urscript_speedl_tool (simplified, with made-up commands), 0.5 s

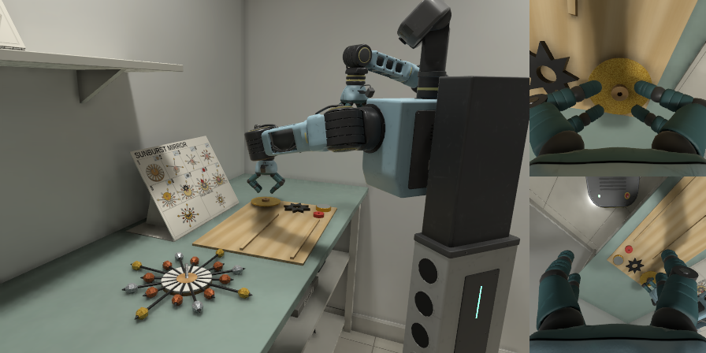R 284 129 1196, 0 100 0, -93 0 -36, 112, tips 19 -66 131, 19 66 131, -19 66 131, -19 -66 131. L 9 405 1374, -1 100 -3, -99 0 17, 35, tips 19 26 110, 19 -26 110, -19 -26 110, -19 26 111. Base. Camera 464, 0 24 97, 100 -1 0

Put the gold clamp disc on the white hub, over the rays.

right: speedl(in_tool([0.000, 0.000, 0.000, 0.00, 0.00, 0.00]), a=5)
right: rq_move(0)
right: set_thumb([0.000, 0.000, 0.000])
right: set_index([0.000, 0.000, 0.000])
right: set_middle([0.000, 0.000, 0.000])
right: set_ring([0.000, 0.000, 0.000])
left: speedl(in_tool([-0.001, -0.001, 0.007, 0.00, 0.00, 0.00]), a=5)
left: rq_move(174)
left: set_thumb([0.000, 0.000, 0.000])
left: set_index([0.000, 0.000, 0.000])
left: set_middle([0.000, 0.000, 0.000])
left: set_ring([0.000, 0.000, 0.000])
set_base([0.000, 0.000, 0.000])
